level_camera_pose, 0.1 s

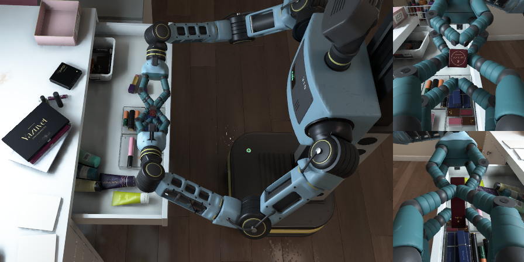R -70 1148 664, -3 33 -94, -100 -4 2, 0, tips 19 -8 127, 19 3 126, -19 15 131, -19 -15 131. L -70 1163 626, -2 26 97, 100 5 1, 15, tips 19 15 131, 19 -16 131, -19 -7 128, -19 7 128. Camera 1978, 5 89 45, 100 -5 0
R483787416497533406400496502000t500500500i500500500m500500500r500500500 L483791406498526597600505501015t500500500i500500500m500500500r500500500

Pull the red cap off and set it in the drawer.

R483787416497533406400496502003t500493502i500506502m500494497r500507498 L483791407498526597600505501000t500492497i500512496m500503498r500497498
